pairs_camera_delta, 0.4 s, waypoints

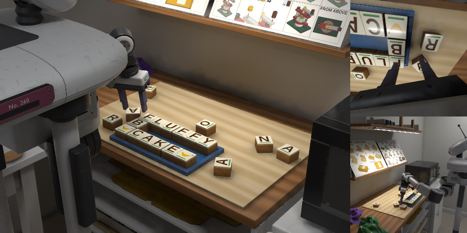R -124 -31 1592, 12 81 57, -92 -12 37, 54. Base. Camera 1624, 0 -89 -45

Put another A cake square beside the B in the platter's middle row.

position x=-11 y=-13 z=+56 rotation rx=-9.0 ry=-23.9 rz=-6.3 | base forward=+0 left=+0 turn_left=+0.0
